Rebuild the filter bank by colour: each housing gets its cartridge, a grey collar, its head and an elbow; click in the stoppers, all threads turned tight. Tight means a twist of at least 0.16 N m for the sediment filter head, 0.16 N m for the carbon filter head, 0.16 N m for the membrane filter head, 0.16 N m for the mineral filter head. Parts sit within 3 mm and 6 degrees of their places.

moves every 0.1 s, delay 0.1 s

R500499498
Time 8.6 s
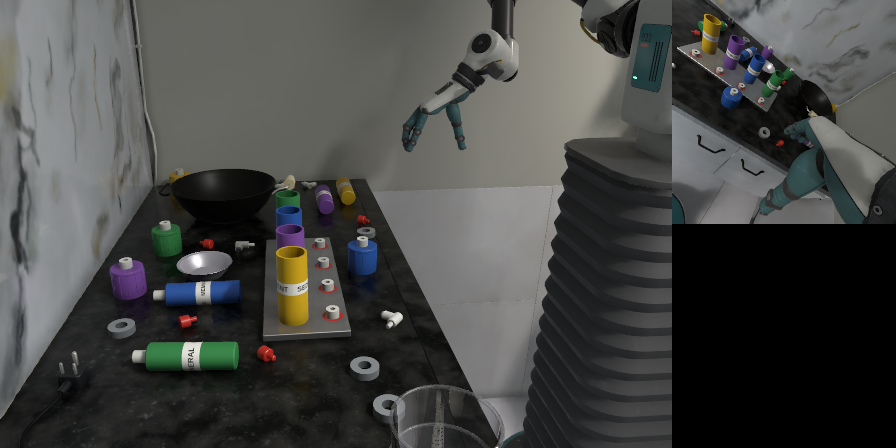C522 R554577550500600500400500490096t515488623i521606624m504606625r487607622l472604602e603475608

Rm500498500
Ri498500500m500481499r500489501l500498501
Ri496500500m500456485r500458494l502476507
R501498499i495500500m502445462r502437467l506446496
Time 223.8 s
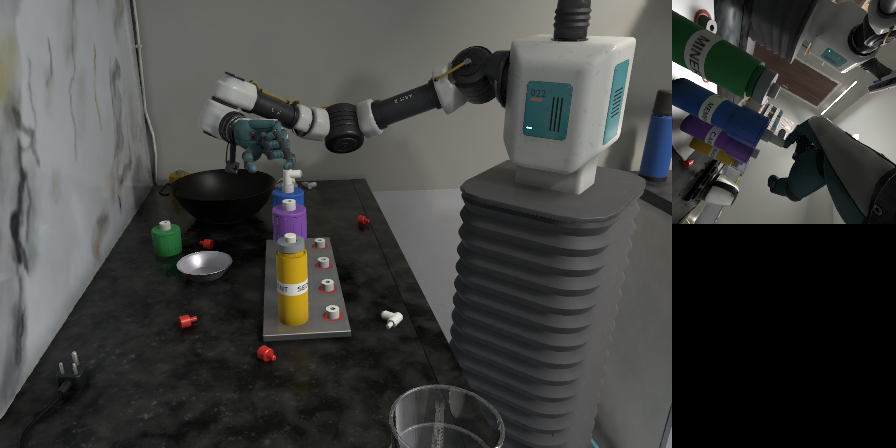C522 R470575498512520403599498512030t515516624i514579625m506544574r490540566l479539560e504575583

Ri503497500
R501500499
Ri503498501
R501499499
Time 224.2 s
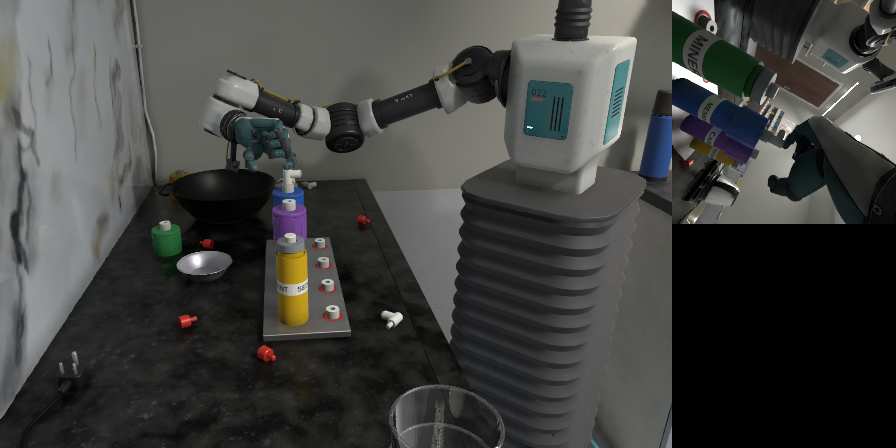C522 R471574498512521403599499512029t515516624i515577625m506544574r490540566l479539560e504575583

R501496500501501500500
R499489500503502499500
R496485501506505498500
R491489504513510494500i499499499
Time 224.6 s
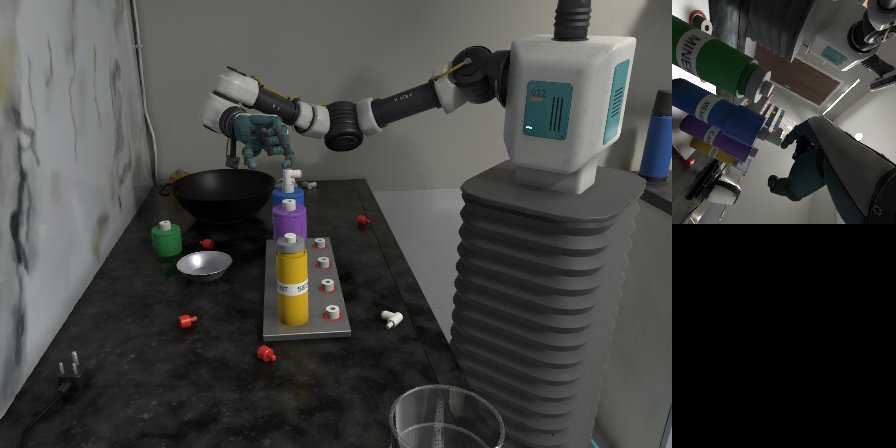C522 R470572498511524403599498510028t515516624i517576626m506544574r490540566l479539560e504574584

R486497508519516490500i498501499
R482503510522520487500
R480505510523522487500t500491500i499510500
R479507509523523486500t499485500i499516500
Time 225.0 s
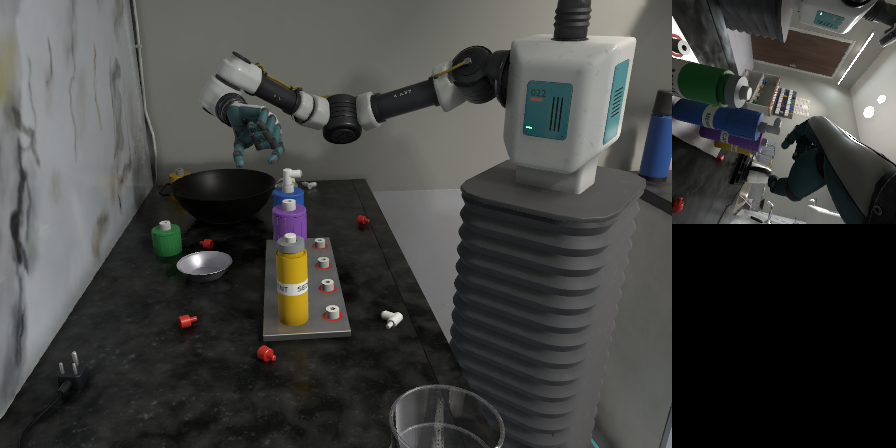C522 R463573501495547412598484486029t515516624i516577625m506544574r490540566l479539560e503570587

R478507509522524485500t500487500
R479507508520525485500t500493500
R479507508519525485500
R478508508517526486500
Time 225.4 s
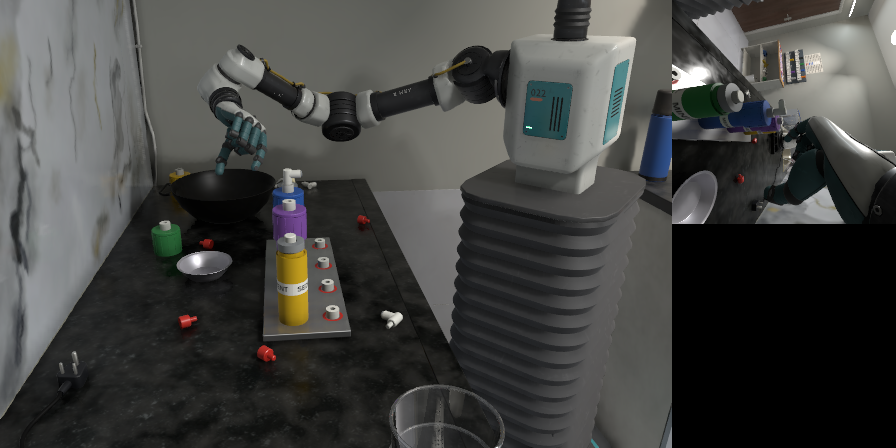C522 R453577506482573435583476450051t515502624i515592625m506544574r490540566l479539560e503569588

R477509509516528486500
R477509509515529486500
R477508509514529486500
R477509509513530486500
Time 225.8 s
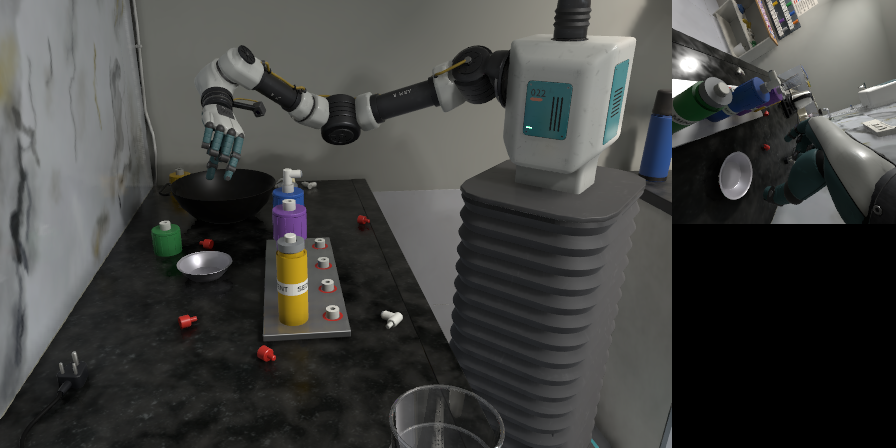C522 R443582510478589461552477418051t515502624i515592625m506544574r490540566l479539560e503570585

R476509509511531487500
R475510509510532488500
R476510510508532489500
R476511510507533489500
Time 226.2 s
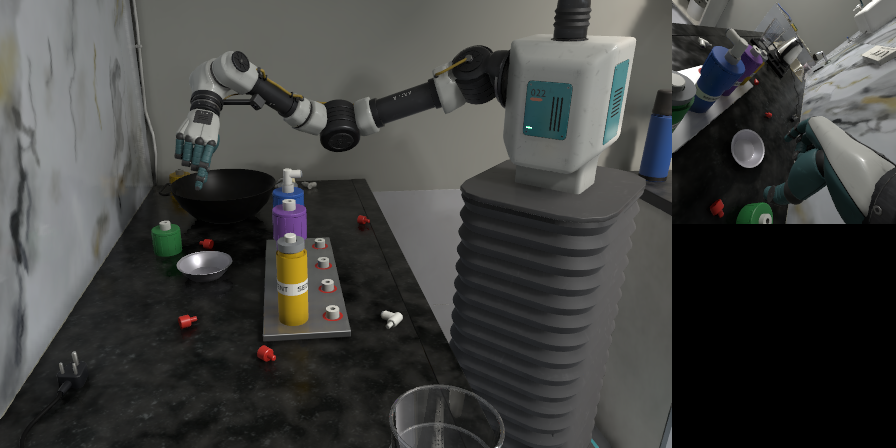C522 R432587514484597484510485402051t515502624i515592625m506544574r490540566l479539560e502572578

R474510511506534490500
R474510511505534492500
R474511511504534493500
R474512512502535495500
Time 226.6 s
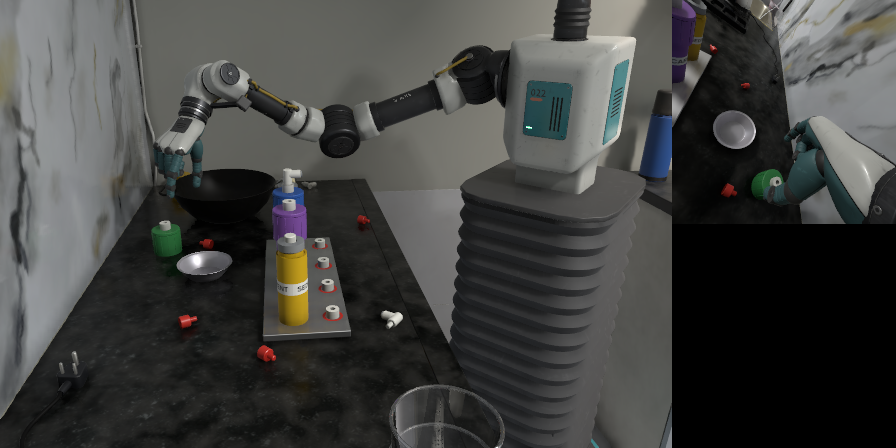C522 R422592519493600497463494407051t515502624i515592625m506544574r490540566l479539560e502574570

R475512512501534496500
R477515512501531497500
R482517509501525498500
R490519505501515499500
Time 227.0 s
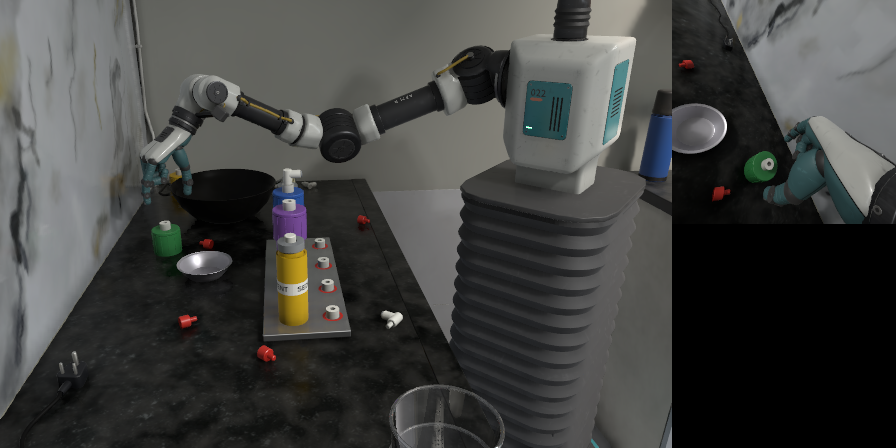C522 R412598524499600500426499432051t515502624i515592625m506544574r490540566l479539560e502574563

R497515502500507500500
hold
R502501501
hold
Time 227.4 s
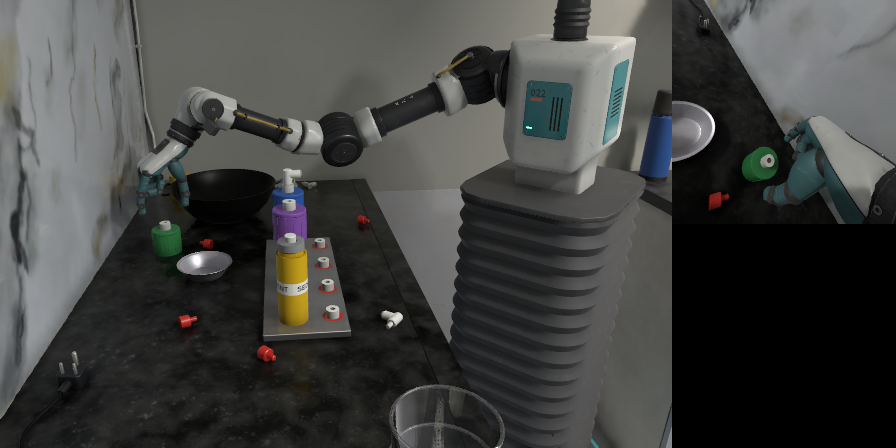C522 R409603524500600500420500440051t515502624i515592625m506544574r490540566l479539560e502576561

hold
R502506498t500503500i500497500
R502515496500499500500t500504500i500496500
R502523496t500502500i500498500
R502524497t500505500i500495500l500500499
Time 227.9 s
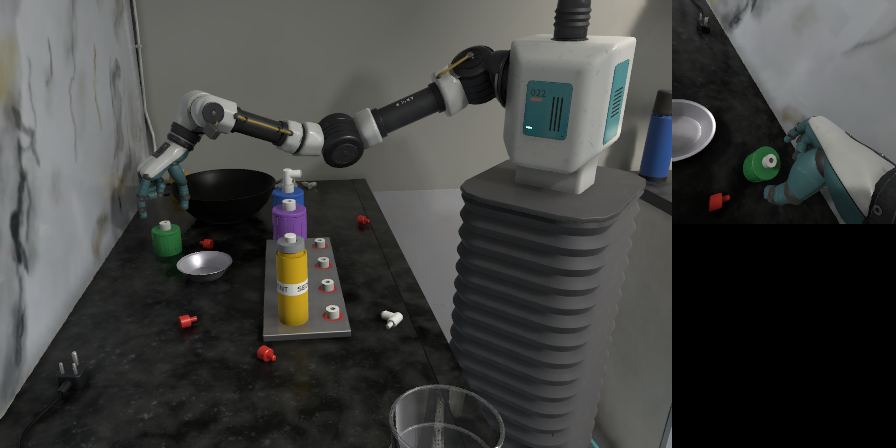C522 R409606524500600501420500440047t515504624i515590625m506544574r490540566l479539560e503577561

R502522498l500501500
R502517499t500504500i500495500l500501500
R502509500t500504500i500495500l500500501
Rt500504500i500495500
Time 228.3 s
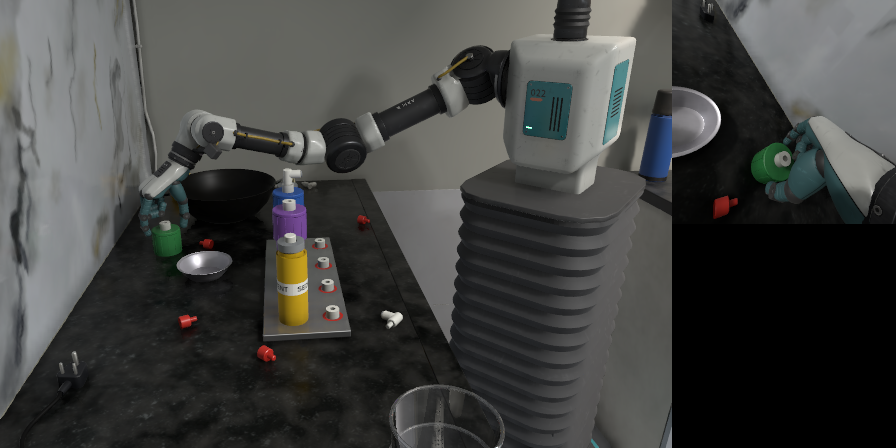C522 R409616523500600501421500439040t515508624i515585625m506544574r490540566l479540559e504580560

Rt500504500i500495500
Rt500504500i500499500
R502498500t500502500i500497500l500500499
Rt501508499i501491499m500500498r500500498l501500498
Rt501513499i502485498m500500497r500500497l501500497
R502493500t501513499m500500497r500500497
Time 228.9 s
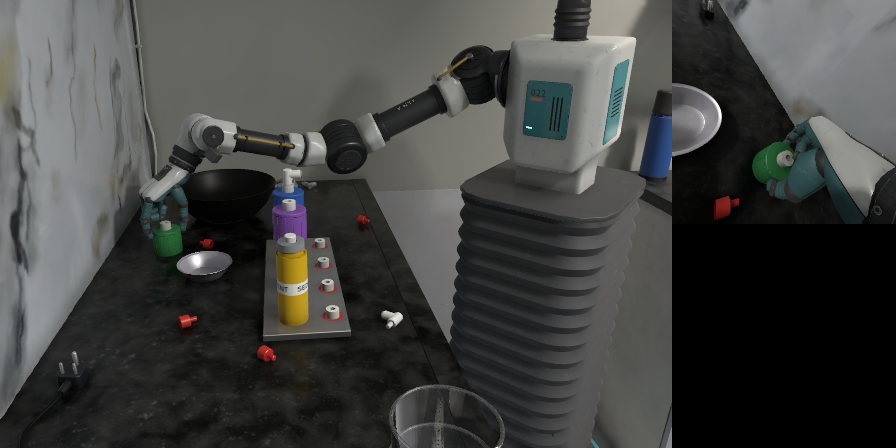C522 R409617523500600501421500439034t515512624i515580625m506544573r490540565l479539559e504580560

R502484500t500515498i501484498m500500497r500500497l501500497
R504472497500499500500t501516498i501485498m501500497r500500497
R508462491500497500500m501500497r500500497l500500498
R515457479499492500500m500500497r500500497l500500498
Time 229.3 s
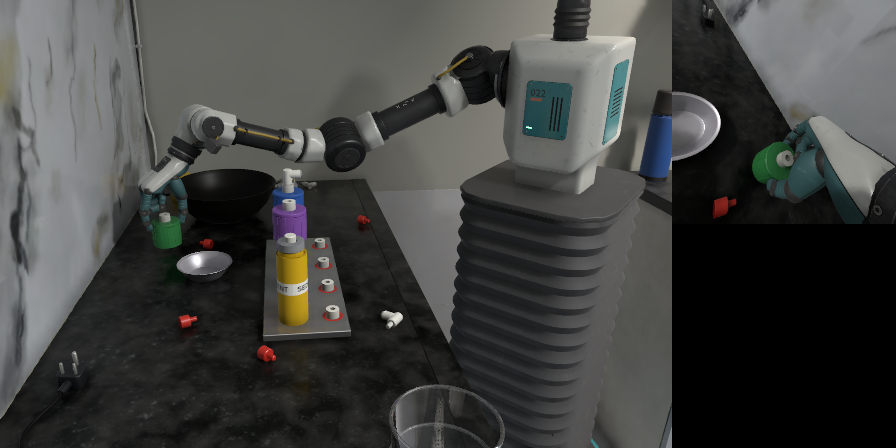C522 R410610522500600500421500439033t515513624i515579625m506544569r490540561l479539555e504579560

R523459466499487499500
R529463455500484499500m500500497r500501498l500501498
R532465451500483499500
R532464450500483499500
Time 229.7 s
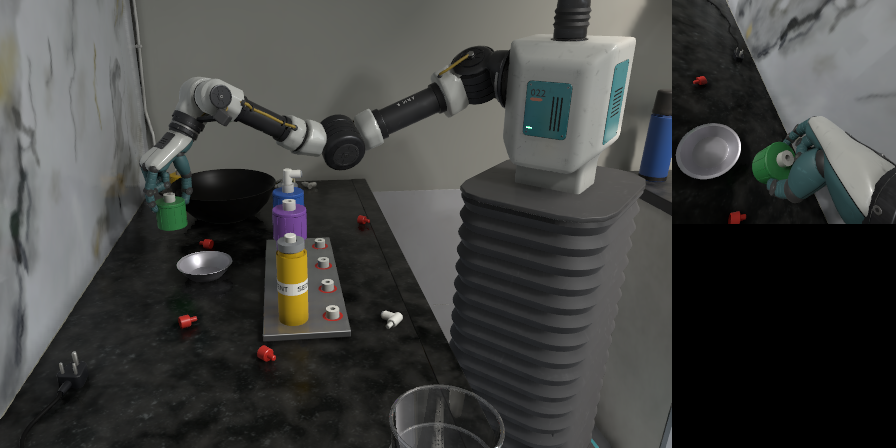C522 R419595508501600500433500426033t515513624i515579625m506544565r490540558l479540553e503576554

R531464452499483499500m500501498r500501498l500501499
R531464452499482499500
R531465452499482499500
R530467454500484499500r499502499l500501499
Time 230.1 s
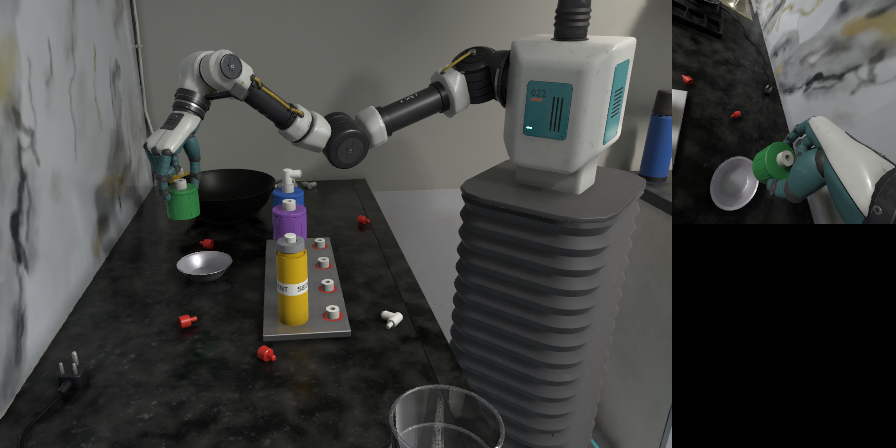C522 R431582489502600500453500412034t515513624i515579625m507545563r490541556l478541552e504572541

R526470460500486499500
R521476469500489499500
R515482478499492499500
R510489487499495499500
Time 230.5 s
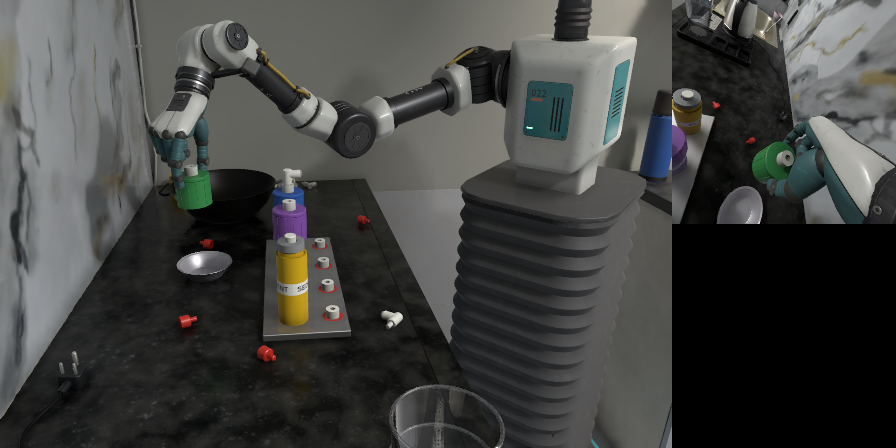C522 R441572474503600500469501405034t515513624i515579625m507545563r490543556l478542551e506563528

hold
hold
hold
B496500498
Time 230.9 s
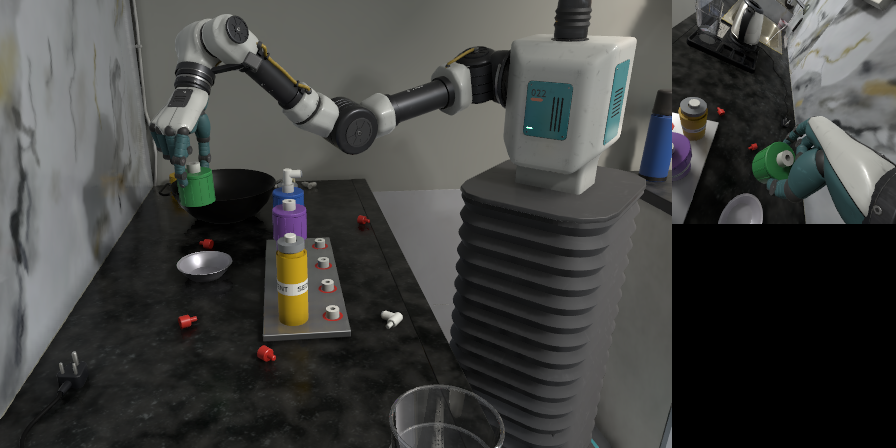C522 R442570472504600499473501404034t515513624i515579625m507545563r490543556l478542551e507561525

B486500492
B471501484
B457502476
B446503470
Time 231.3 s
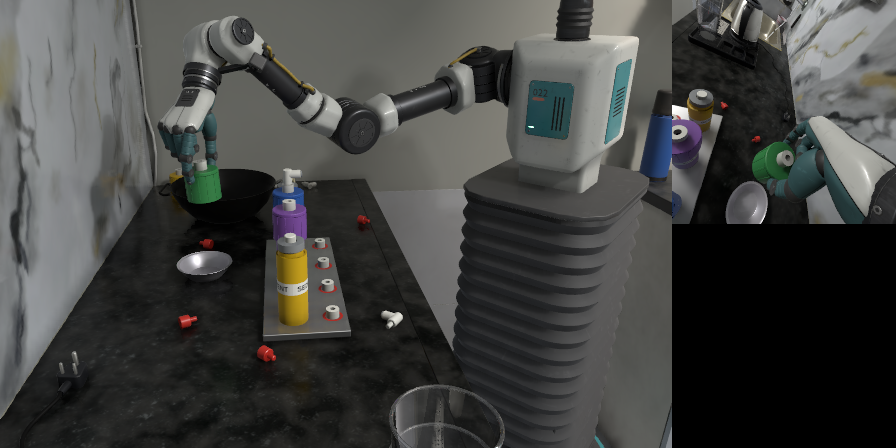C522 R444571482504600500470501405034t515513624i515579625m507545563r490543556l478542551e510561532

B440503467
B441503467
B445503469
R499501495501500500500 B454503474
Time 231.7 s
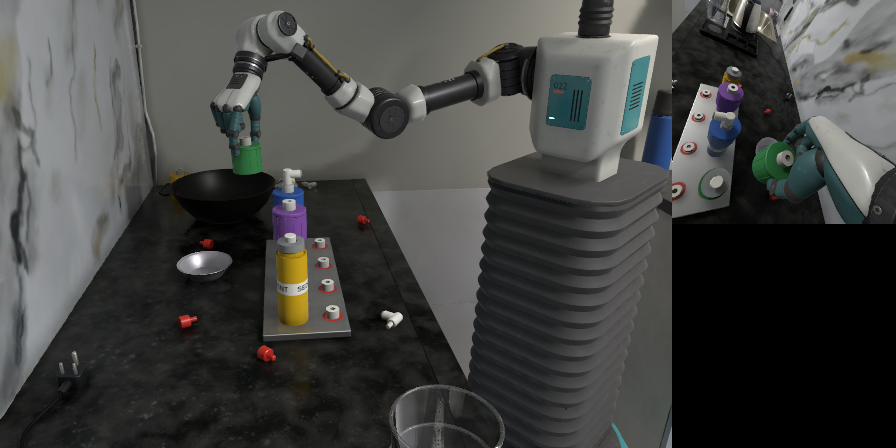C522 R458569519503600499461500408034t515513624i515579625m507545563r490543556l478542551e526561560

B466502481
B482501490
hold
hold
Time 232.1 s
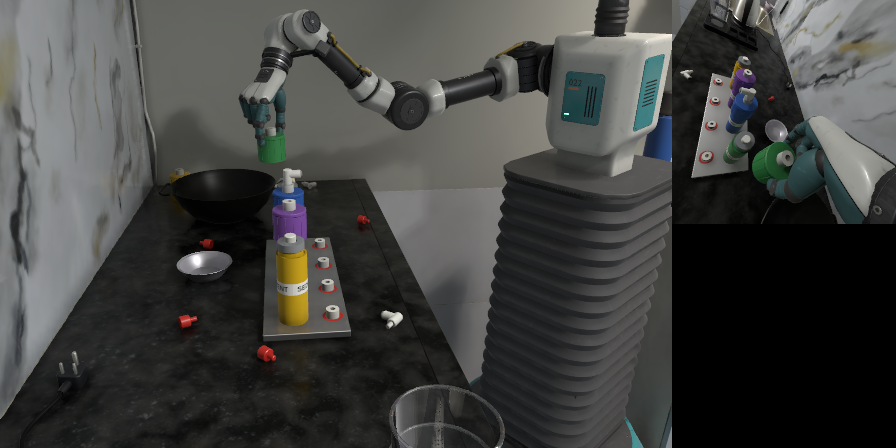C522 R466569535503600499456500410034t515513624i515579625m507545563r490543556l478542551e538560575

hold
hold
hold
hold
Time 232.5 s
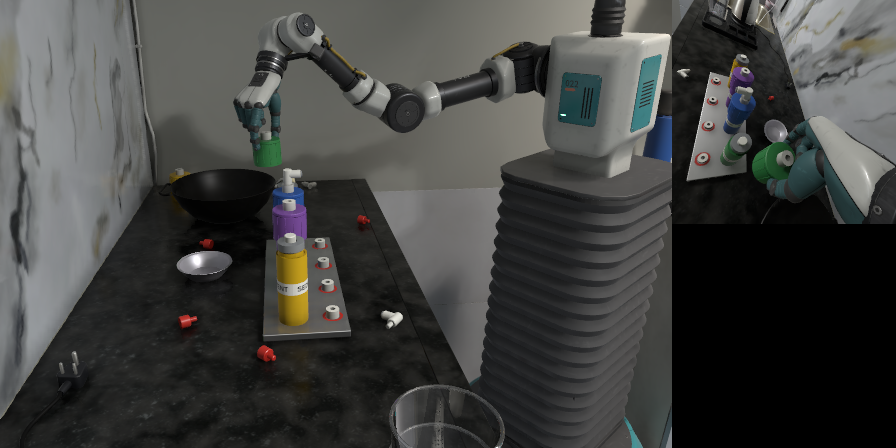C522 R464570533504600499456501410034t515513624i515579625m507545563r490543556l478542551e537560575

hold
hold
Rt502515498i501485498
hold
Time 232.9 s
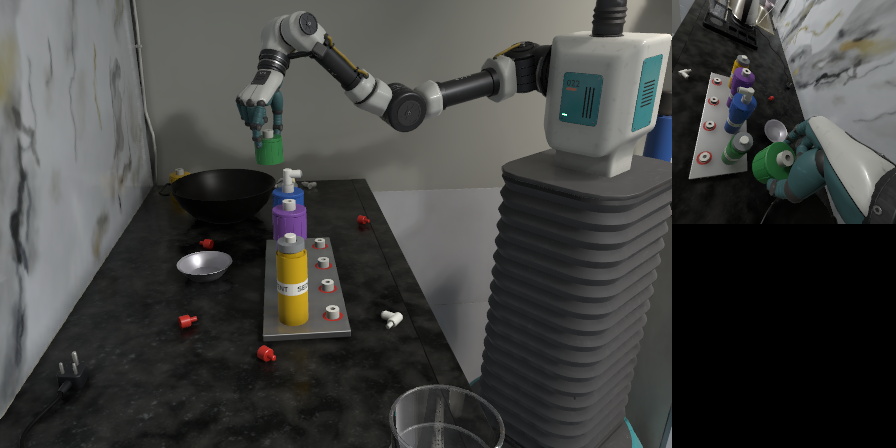C522 R464570534503600499456501410034t515513624i515579625m507545563r490543556l478542551e537561575

hold
R507496494500497501500
R512494487500494501500
R520491476500489502500
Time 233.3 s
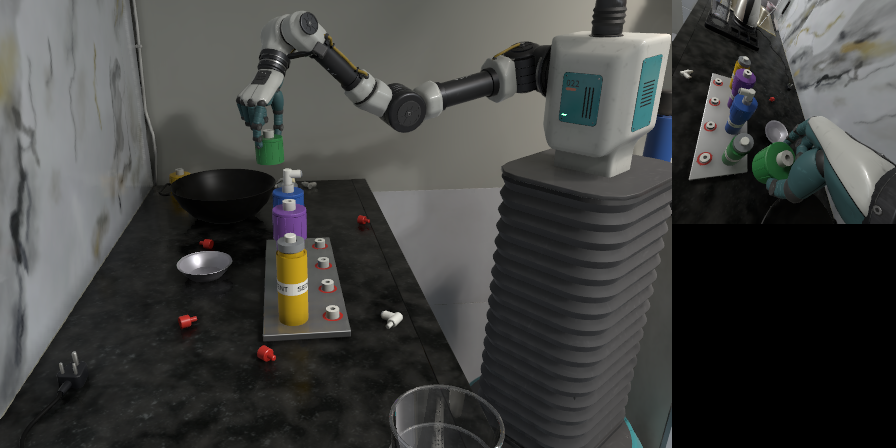C522 R465570533503600499458501409034t516513624i515579625m507545563r490543556l478542551e538561575

R524490470501486503500
R524496471501487502500
R520504477500489502500
R512511487500494501500
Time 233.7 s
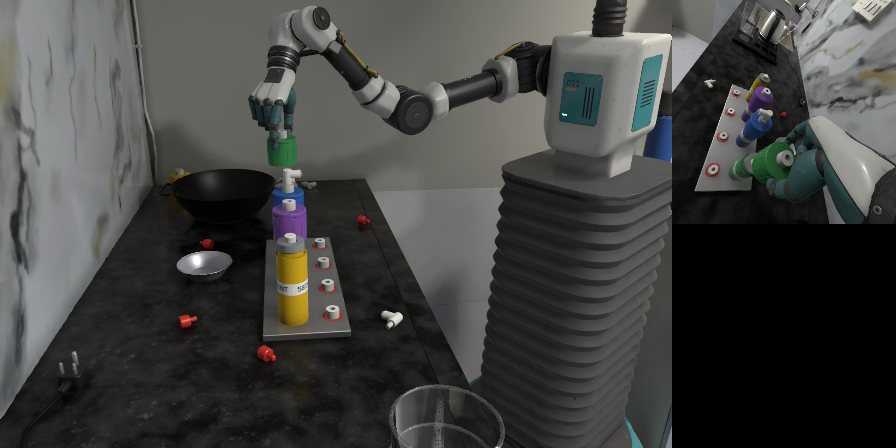C522 R474568522500600500474500403034t516513624i515579625m507545563r490543556l478542551e540561569

R505513496
R502509500
hold
hold
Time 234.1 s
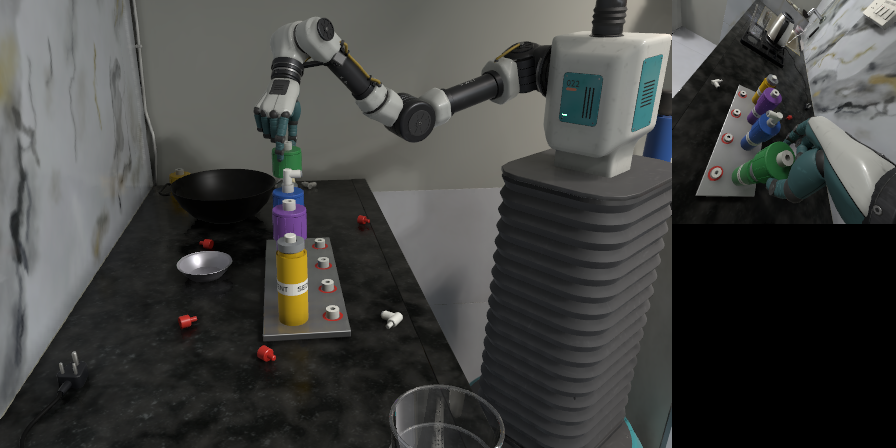C522 R475573520499600500478500403034t516513624i515579625m507545563r490543556l478542551e542565568

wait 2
R501504500t500515498
R500510501
R501515503498499500500
R502514505495499501500
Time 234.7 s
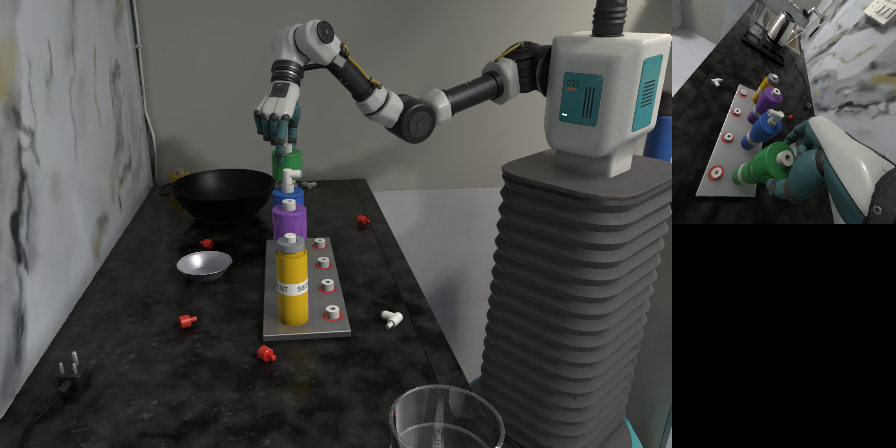C522 R475575520500600501478500403034t516513624i515579625m507545563r490543556l478542551e542566568

R503514506494500502500
R503513505494501502500
R503509502
R502506500
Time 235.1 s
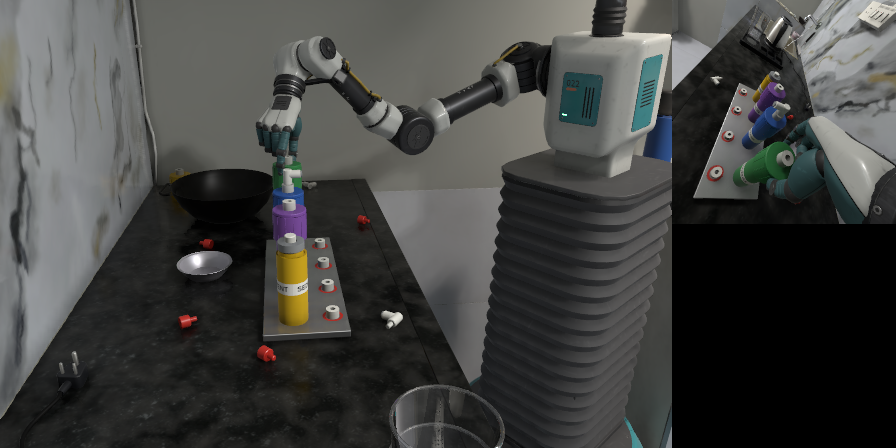C522 R475581522498600493478493403034t516513624i515579625m507545563r490543556l478542551e543574574

R501502498
R501502498
R501500497501500500500
R501500497502500499500
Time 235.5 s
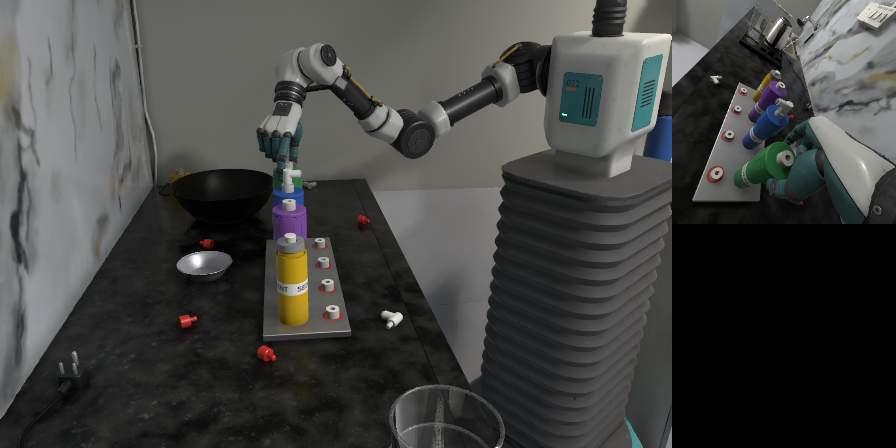C522 R475584521498600492478492403034t516513624i515579625m507545563r490543556l478542551e543576575

R501500496505500499500
R501501495507500499500
R502501496506499499500
R502501499503502499500
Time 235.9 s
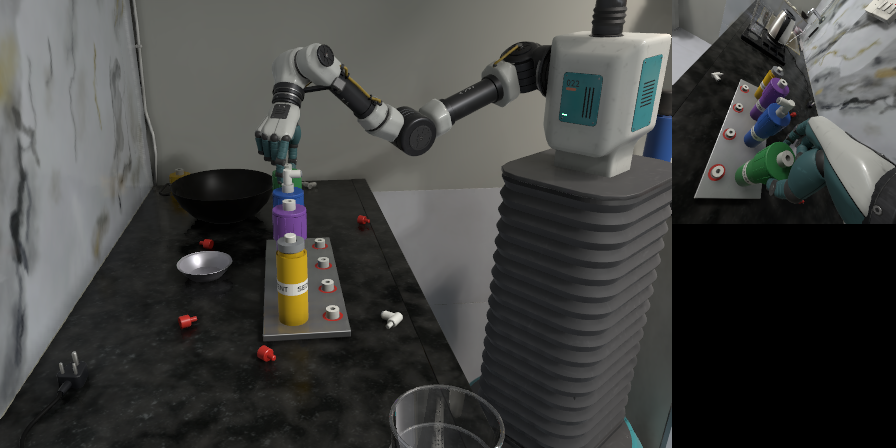C522 R475585520499600498478498403034t516512624i515579625m507545563r490543556l478542551e543573571

R501501500501513500500
R501501500500526500500
R502501500500535501500
R502501500500537501500
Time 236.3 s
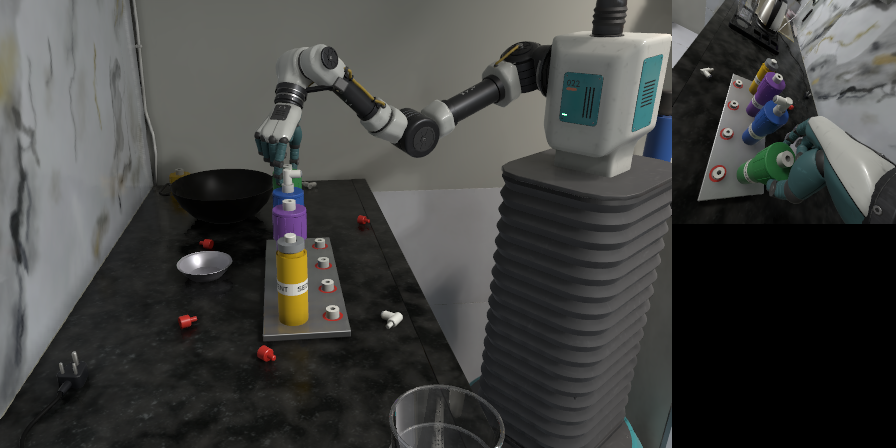C522 R475585520500600501462501407034t515512624i515578625m507545563r490543556l478542551e545575569

R502501500500526500500
R502501500500512500500
hold
hold
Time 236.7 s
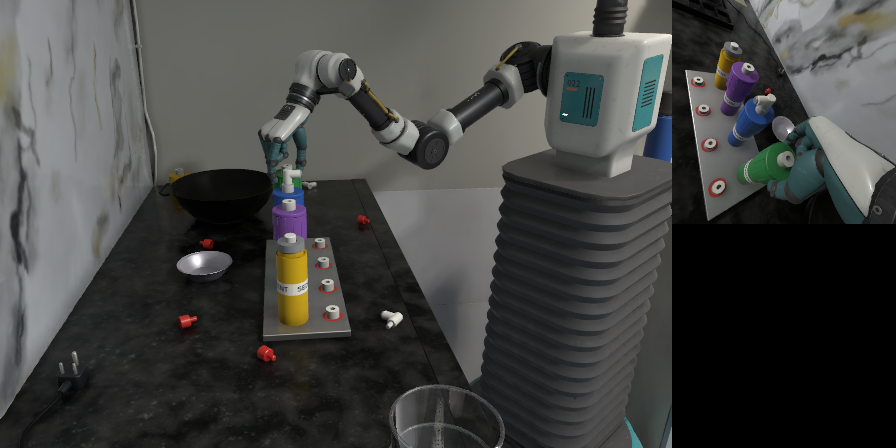C522 R475585520499600501433500426034t514512624i515578625m507545563r490543556l478542551e550581566

R504499501t502512499i501489499
R506497503500501499500t500504500i500496500
R506497504t500498500i500501500
R505497506t500495500i500501500
